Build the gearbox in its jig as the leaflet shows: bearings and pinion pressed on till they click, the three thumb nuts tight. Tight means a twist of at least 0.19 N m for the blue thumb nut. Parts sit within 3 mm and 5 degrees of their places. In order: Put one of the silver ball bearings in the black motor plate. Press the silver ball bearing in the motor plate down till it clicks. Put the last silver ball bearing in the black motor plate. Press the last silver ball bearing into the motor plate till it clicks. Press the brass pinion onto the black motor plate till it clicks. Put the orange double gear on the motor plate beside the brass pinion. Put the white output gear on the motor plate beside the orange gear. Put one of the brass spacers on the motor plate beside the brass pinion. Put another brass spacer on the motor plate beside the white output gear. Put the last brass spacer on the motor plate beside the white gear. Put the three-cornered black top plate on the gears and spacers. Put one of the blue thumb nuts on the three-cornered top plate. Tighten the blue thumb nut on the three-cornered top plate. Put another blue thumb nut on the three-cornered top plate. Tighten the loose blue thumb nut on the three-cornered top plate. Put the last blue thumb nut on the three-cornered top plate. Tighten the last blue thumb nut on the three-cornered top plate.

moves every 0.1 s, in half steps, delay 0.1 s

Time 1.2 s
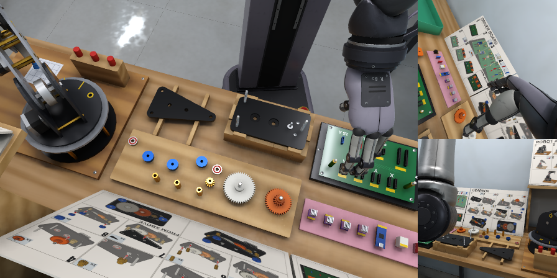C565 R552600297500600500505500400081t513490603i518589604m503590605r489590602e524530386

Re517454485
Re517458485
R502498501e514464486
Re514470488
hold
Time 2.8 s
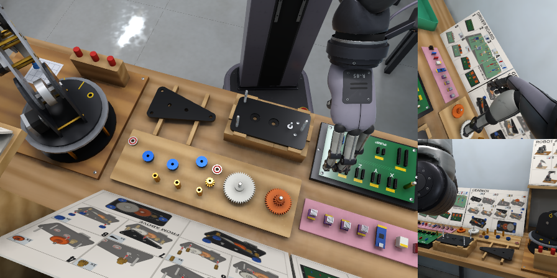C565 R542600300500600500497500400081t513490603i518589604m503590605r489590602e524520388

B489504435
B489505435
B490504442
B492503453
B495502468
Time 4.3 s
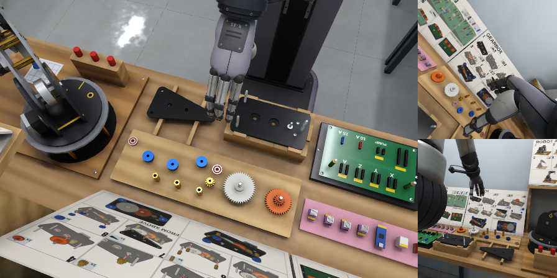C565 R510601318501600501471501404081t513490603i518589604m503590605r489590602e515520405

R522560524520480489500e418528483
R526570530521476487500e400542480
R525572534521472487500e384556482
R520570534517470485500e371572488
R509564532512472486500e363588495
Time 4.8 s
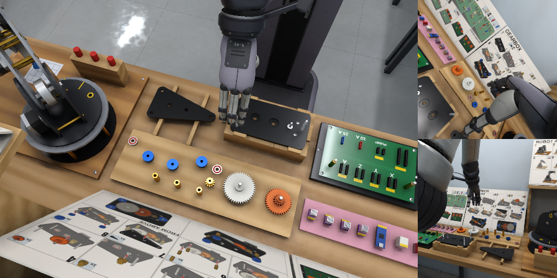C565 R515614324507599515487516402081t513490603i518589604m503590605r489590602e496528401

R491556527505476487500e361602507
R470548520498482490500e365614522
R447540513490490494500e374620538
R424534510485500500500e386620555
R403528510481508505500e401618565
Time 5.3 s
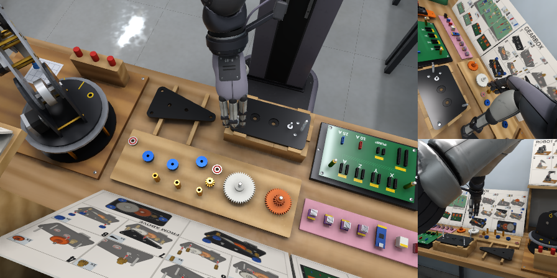C565 R511624328512598518502518402081t513490603i518589604m503590605r489590602e470550405

R387524512481516509500e416612578
R377520514481522514500e435598579
R375518520483524515500e452580580
R385514522487524516500e465564574
R404510523489522515500e475552559
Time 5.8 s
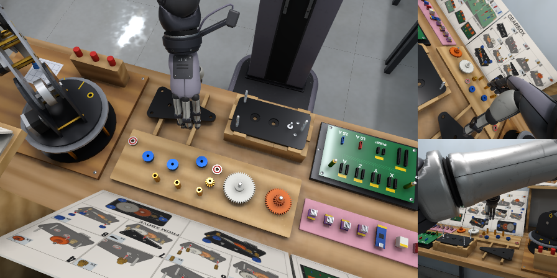C565 R488629330506600505490505401081t513490603i518589604m503590605r489590602e457568420

R429504520493518512500e484538543
R455502514
R477500508498506506500
hold
hold
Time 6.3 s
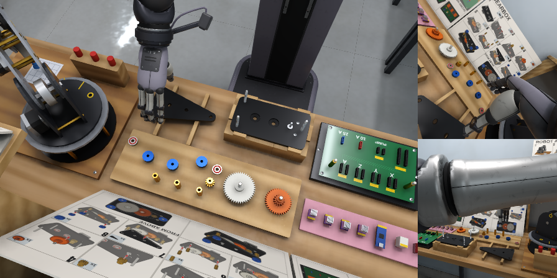C565 R476630333500600500481500402081t513490603i518589604m503590605r489590602e455573425

hold
hold
hold
hold
R504498500
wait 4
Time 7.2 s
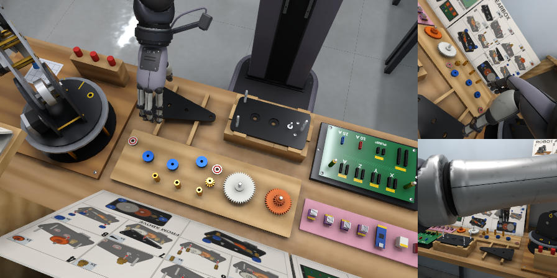C565 R476630333500600500480500402081t513490603i518589604m503590605r489590602e455573425

Ri499500500m500496500r500499500
Ri498500500m500476497r500485501
Ri496500500m501455480r500459492
Ri496500500m501455466r502447467
Rm501473462r502463457
Rm501490476r502484466
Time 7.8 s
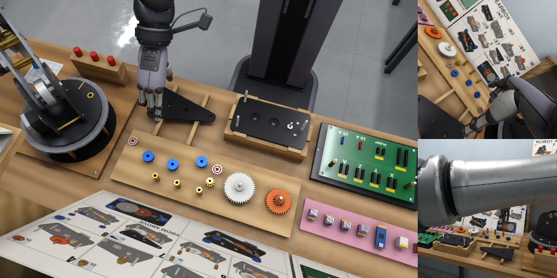C565 R476630333500600500480500402061t513490603i513588604m504539573r491535574e455573425

hold
Rm500499497r500499494
Rt500503501i500497501r500501496
R491498496t500509500i500490497m500500499r500501497
R477500493t500511496i500488493
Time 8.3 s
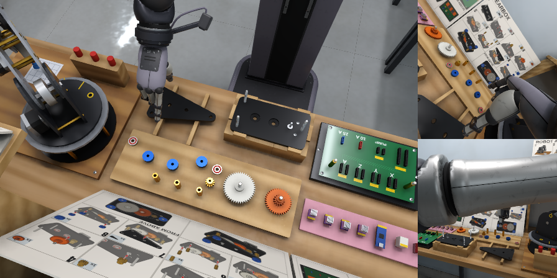C565 R476630332500600500480500402054t513493604i513583605m505536563r491534556e455573425

R459506485500502500500t500512492i500488488
R442514478500504500500t500512487i500490489
R427534472500508500500t500512490i500490493
R420554469500510500500t501511493i501491497
R427578472500510500500t500507498i500500499
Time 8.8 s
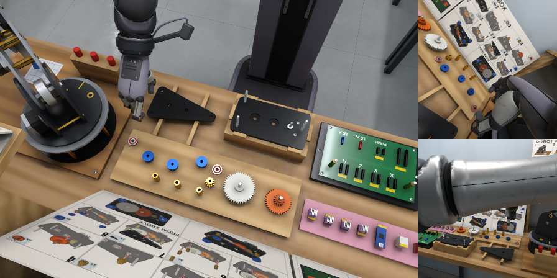C565 R464635328500600500477500403025t513513591i513564592m505536562r492534556e455574423

R440596477500510500500t500503499i500497499m500500499r500500499
R460600486499510502500i500498500m500501500
R475592492499508502500t500502500m500501500
R488576497497506501500m500500501
R496556498498504499500t500501500i500497500m500499500e504524486
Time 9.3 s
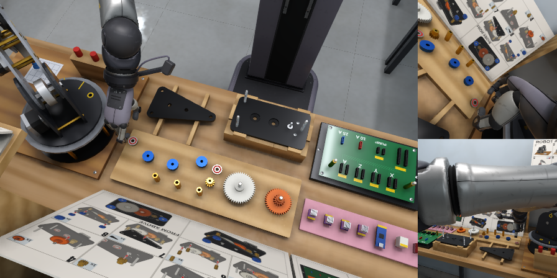C565 R456653325500600500471501404020t513517591i514561591m505537562r492534555e457579416

R500536500t500501500i500499500r500500501e501520492
Rt500502499i500497499m500500499r501500500
R502506501t501500500i500501500m500501500r500500501
Rm500501500
hold
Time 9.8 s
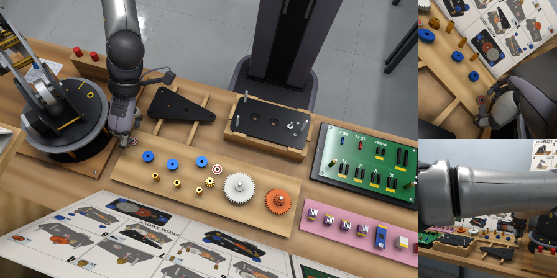C565 R456658325501600500470500404018t514518590i514561591m505536562r492534556e457581415

hold
Rm500499500
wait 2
R501506498
R501516498
R500524496
R499526497
R499522497499500502500
R502518501
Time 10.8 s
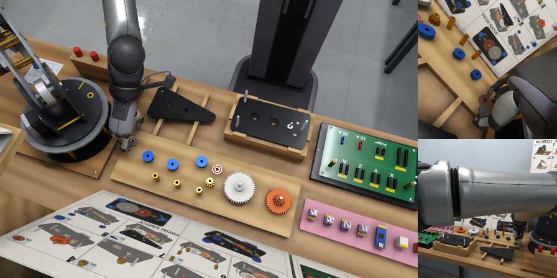C565 R455661324501600500470500405018t514518590i514561591m505536562r492534556e458583413

hold
R502504501
hold
Rt500504500i500496500
Rt500505500i500495500
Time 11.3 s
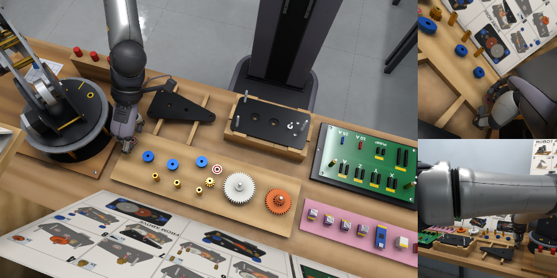C565 R455663324500600500470500404018t514518590i514561591m505536562r492534556e458583413

hold
Rt500503500i500495500
Ri500495500
Rt500502500i500495500
Rt500502500i500495500
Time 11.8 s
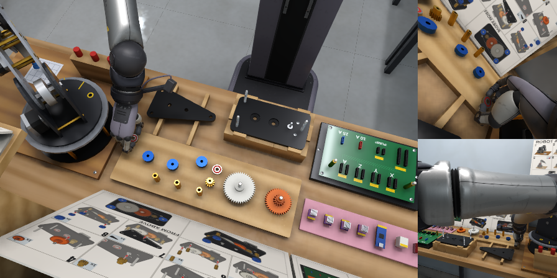C565 R455663324500600500470500404009t514523591i515553592m505536562r492534556e458583413

Rt500503500i500495500
Rt500500499i500499499r500500499
Rt501502498i501497497m500500498r500500497
R502496501m500500497
R502484501t501504499i501496499
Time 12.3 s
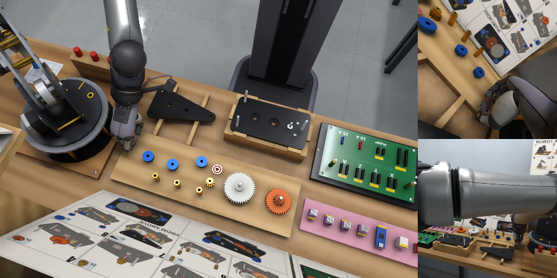C565 R455663324500600500470500404007t515524590i515551591m505536561r492534554e458583413

R506466500t500503499m500500497r500500498
R513442501500502500500m500500497r500500498
R526422504t500503499i500497499r500500498
R548412509500506500500t500501501i500498501m500500505r500500504
R546432510t500503501i500497501r500500504
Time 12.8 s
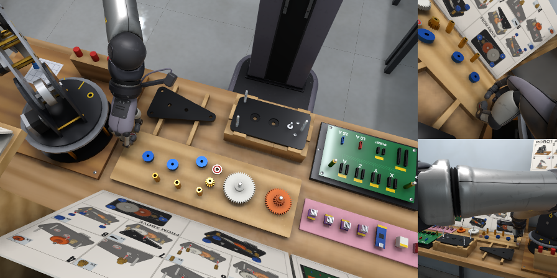C565 R457654324500600500470500405001t515528589i516546590m505536557r492534551e457579416

R532458507t499503501i500497501
Rt499504501i500497500
R506494500t499504501
Rt500504500
Rt500505500i500499500
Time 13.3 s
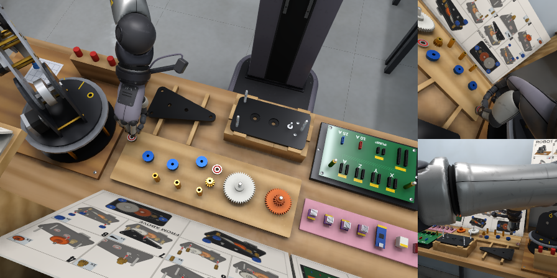C565 R462648325500600500468500405000t514532591i516543592m505536562r492534555e456577417

R502498501t500501499
R494498500t500498500i500501500
R483500499t500491500i499509500
R470508500t500486501i498515500
R459518500500498500500t500487500i498515500
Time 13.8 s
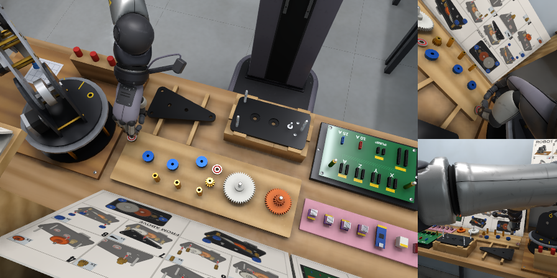C565 R460648325500600500468500405005t514527591i515551592m505536563r492534555e456577417

R459534500500496500500
R463546500t500496499
R477548499
R487542499499498502500
R496530500
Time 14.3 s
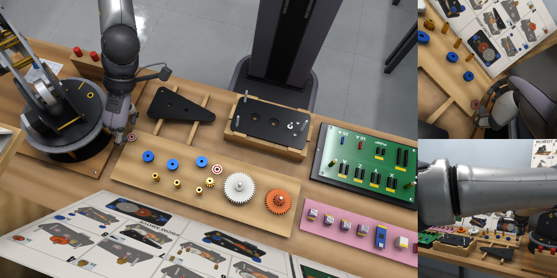C565 R453656325500600500470500405018t514518590i514561592m505536563r492534555e457580415

hold
hold
hold
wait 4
R502506501
R502516501
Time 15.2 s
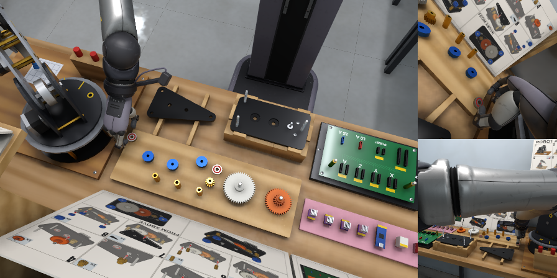C565 R453658325500600500470500405018t514518590i514561592m505536563r492534555e457581415

R502524501
R502526501
R501522503
R502518501
hold
